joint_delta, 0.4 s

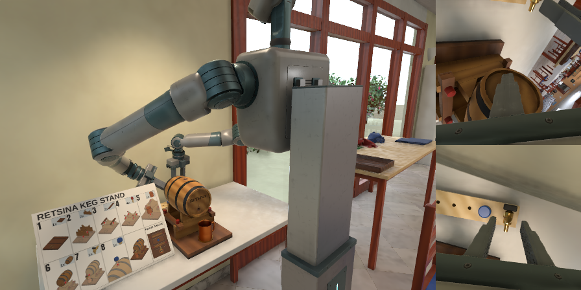R joints 55 -2 -65 54 41 -82 -140, 706 49 127, 14 0 -99, 17 -99 2, 48. L joints 61 36 -92 63 -44 70 25, 576 153 162, -34 -75 -57, 47 -66 58, 0. Torso joints 919. Base. Camera -463 671 636, 77 -60 -21, -62 -78 -3

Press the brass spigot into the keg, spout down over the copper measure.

R504486513461514507499500 L501500499501499499501501 B500500500
